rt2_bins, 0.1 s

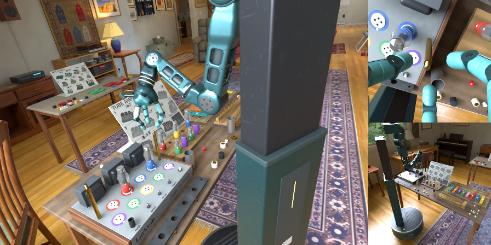R 323 222 239, 2 5 -100, 36 -93 -4, 45, tips 0 -31 152, 27 16 153, -26 15 153. Base. Camera -458 447 627, 80 -39 -45, -49 -86 -12

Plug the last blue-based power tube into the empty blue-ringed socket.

0 141 112 127 131 125 116 177 128 128 128 128 128 128 128 128 128 128 128 128
